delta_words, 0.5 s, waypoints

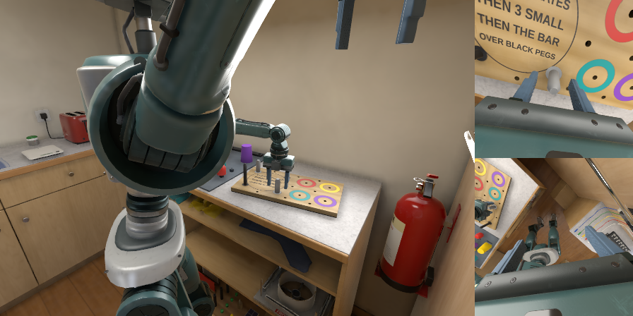R 202 -34 398, 0 100 0, 29 0 -96, 110. L 152 443 825, 0 100 0, 91 0 -42, 58. Base. Camera 1341, -1 37 93, 100 2 0

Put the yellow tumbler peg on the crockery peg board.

L left 3 up 75 away 2 tipaway 0
